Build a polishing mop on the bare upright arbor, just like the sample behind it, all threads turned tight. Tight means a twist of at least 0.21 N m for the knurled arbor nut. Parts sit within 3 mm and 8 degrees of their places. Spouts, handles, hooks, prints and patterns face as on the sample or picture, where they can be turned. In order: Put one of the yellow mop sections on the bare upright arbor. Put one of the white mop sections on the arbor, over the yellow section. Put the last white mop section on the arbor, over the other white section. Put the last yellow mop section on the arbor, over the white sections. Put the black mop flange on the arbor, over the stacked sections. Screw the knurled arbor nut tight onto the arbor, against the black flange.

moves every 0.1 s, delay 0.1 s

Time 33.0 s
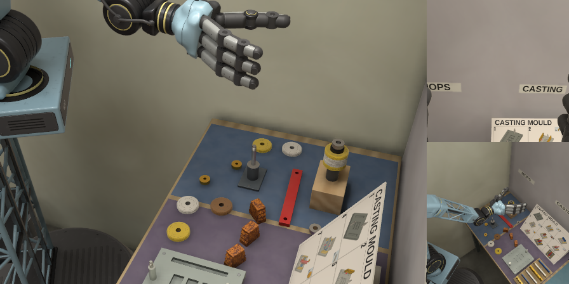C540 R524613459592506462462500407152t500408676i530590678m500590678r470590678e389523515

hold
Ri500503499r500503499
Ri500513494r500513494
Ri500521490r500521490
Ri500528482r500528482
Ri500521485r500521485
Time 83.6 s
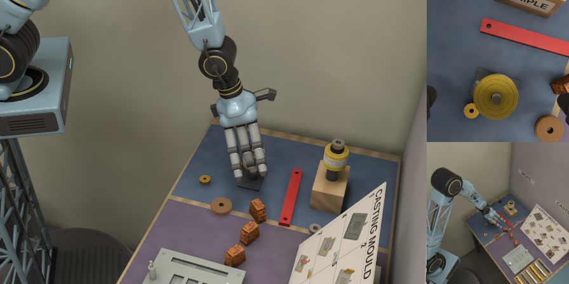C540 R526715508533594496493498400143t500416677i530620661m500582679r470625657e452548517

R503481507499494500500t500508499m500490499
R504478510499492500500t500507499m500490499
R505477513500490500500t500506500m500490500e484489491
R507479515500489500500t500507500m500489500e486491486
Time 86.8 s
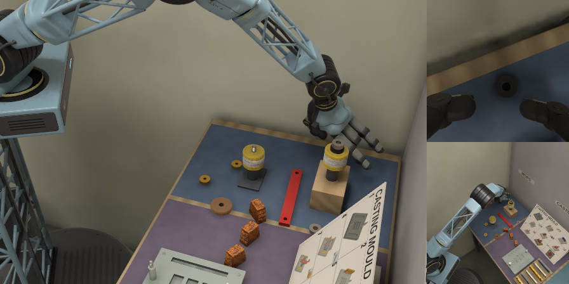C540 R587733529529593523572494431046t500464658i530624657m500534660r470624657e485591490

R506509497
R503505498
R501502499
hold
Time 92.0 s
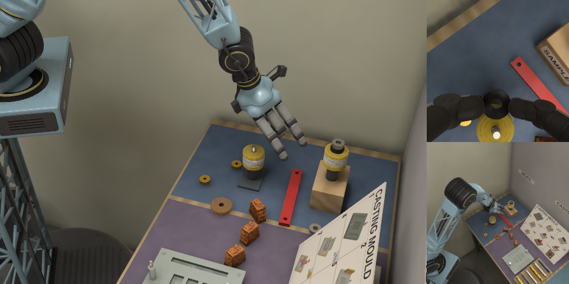C540 R537708514535593513549494413025t500473658i530598675m500521661r470597675e449549492

Ri500506496r500507497
hold
R500499500500500501500i500503498r500503498
hold
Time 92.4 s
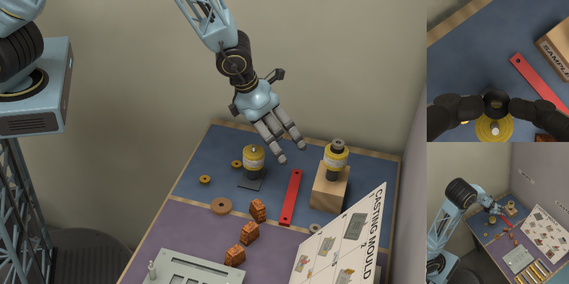C540 R536709513535593513549494413025t500474658i530605671m500521661r470605671e449549491

hold
hold
R497501498
R492502495
R485503490
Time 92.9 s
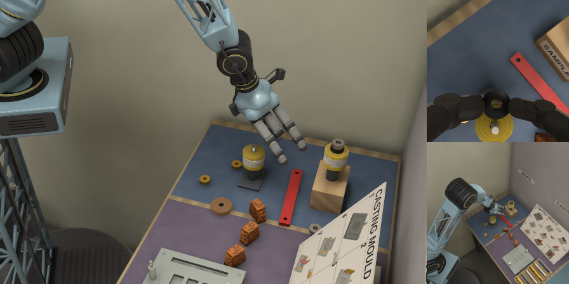C540 R536709513534593513549494413025t500474658i530607670m500521661r470607670e449549491

R480505487
R481508488
R487510492
R494511497
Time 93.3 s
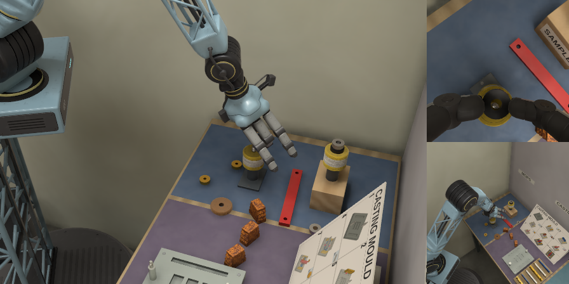C540 R529711508535593513549494413025t500474658i530607670m500521661r470607670e446548487

R497510499
R499510500
R500511500
R500511500
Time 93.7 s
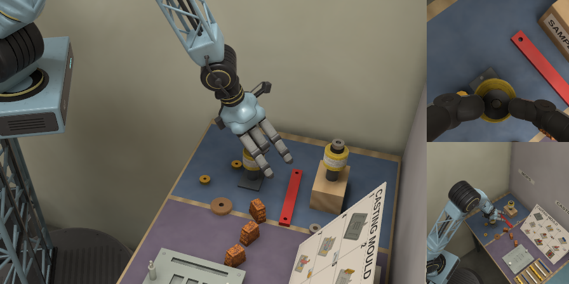C540 R527716507534593513549494413025t500474658i530607670m500521661r470607670e450551486

R500509500
hold
hold
Rm500495498r500499501
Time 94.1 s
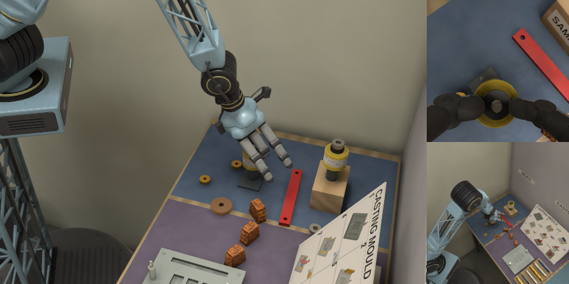C540 R528719507534593513549494413025t500474658i530607670m500522660r470607670e451552486

Ri500499501
Rt500501500m500498500
Rt500499500i500500499m500501500r500500499
R500500500i500500499r500501499
Rt500498500i500501499m500502500r500501499
Rt500498500
Rt500496500m500504500
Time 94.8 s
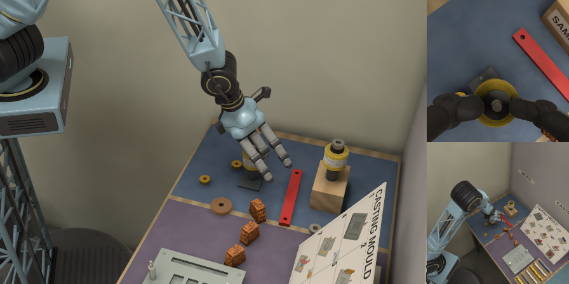C540 R528719507534593513549494413028t500472658i530607669m500523660r470607670e451552486

R500499500t500494500i500508495m500507500r500509495
R500498500t500494500i500511493m500508500r500512492
R500494500t500496500i500512492r500513490
R500488500i500510492r500509492
R500476500500499500500i500507494r500507494
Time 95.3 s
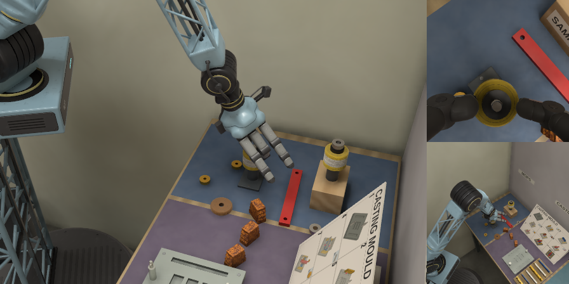C540 R528718507534593513549494413040t500467658i530617663m500531661r470617663e451552486

R501467498499497501500i500505496
R508465490498491503500
R516471480498485505500i500501499r500501499
R524481471498482506500
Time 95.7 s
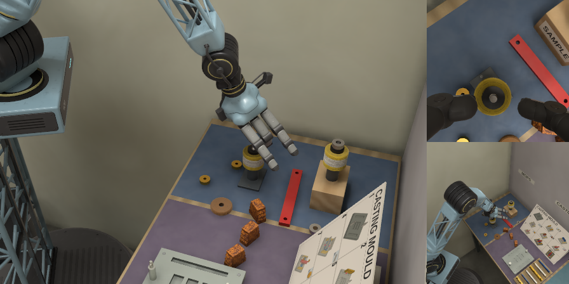C540 R528706506533594513553493416043t500466658i530624657m500532661r470624657e442546486

R526489466497481506500e505519463
R527494467496481506500i500501499
R528497467496481506500
R528499466496481505500
